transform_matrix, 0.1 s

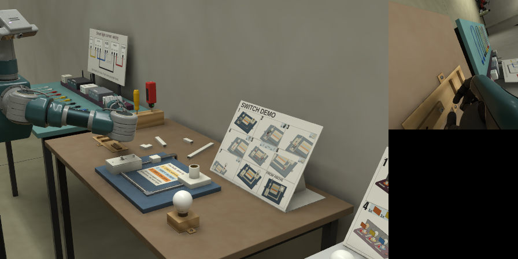R 479 93 28, 40 11 -91, -28 96 0, 7, tips 17 31 106, 18 63 108, 7 43 74, -10 40 66, -22 39 60. Base. Camera -221 -1760 688, 49 81 -31, 85 -52 -1
matrix: -0.871 -0.281 0.403 0.479 -0.256 0.960 0.114 0.093 -0.419 -0.004 -0.908 0.028; gripper: 0.007; thumb: 0.017 0.031 0.106; index: 0.018 0.063 0.108; middle: 0.007 0.043 0.074; ring: -0.010 0.040 0.066; little: -0.022 0.039 0.060
base: 0.000 0.000 0.000

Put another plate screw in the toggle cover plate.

matrix: -0.871 -0.282 0.403 0.479 -0.257 0.960 0.116 0.094 -0.420 -0.003 -0.908 0.024; index: 0.017 0.063 0.108; middle: 0.007 0.043 0.075
